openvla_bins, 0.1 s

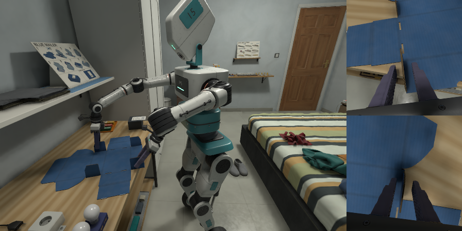R -490 194 1085, -10 93 34, -23 -36 91, 34. L -200 261 920, -60 78 16, -23 -36 90, 34. Base. Camera 616, -3 -93 -37

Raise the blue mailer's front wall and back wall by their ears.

128 128 128 128 128 128 0 128 128 128 128 128 128 0 128 128 128
